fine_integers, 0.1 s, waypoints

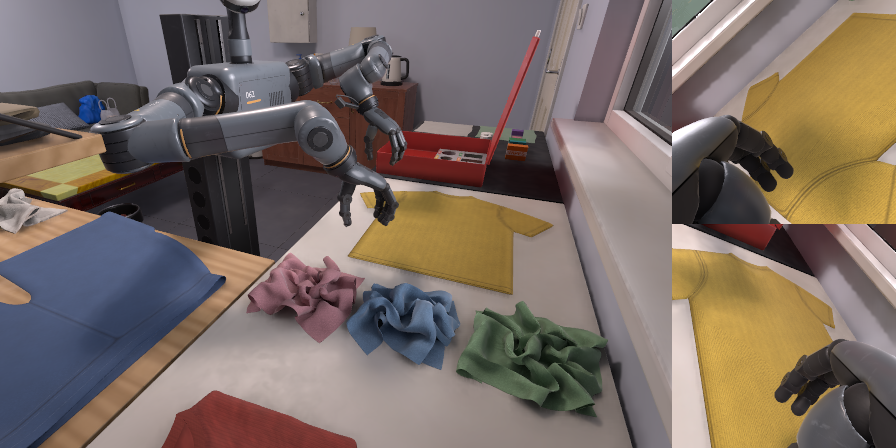R 568 -245 851, 0 1 -100, 63 77 0, 56, tips 17 11 124, 27 83 125, 6 83 125, -16 80 121. L 471 79 876, 0 0 -100, -100 2 0, 56, tips 17 -11 124, 27 -83 125, 6 -83 125, -16 -81 121. Base. Camera 854 -874 1199, -43 77 -47, 87 49 0
56789,-24502,85114,-10526,-29564,-88,5566,1725,1080,12374,2687,8321,12478,560,8270,12457,-1558,8036,12102,47112,7860,87586,21896,-22441,12,5572,1725,-1085,12376,2687,-8322,12478,560,-8291,12455,-1562,-8075,12095,0,0,0

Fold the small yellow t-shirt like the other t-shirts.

56691,-24365,84246,-10525,-29571,-91,4419,1728,1694,12373,2668,7629,12474,560,7614,12459,-1558,7536,12102,45764,6303,85639,21109,-23132,20,4425,1727,-1700,12375,2669,-7630,12474,560,-7637,12457,-1550,-7447,12096,1,0,-4
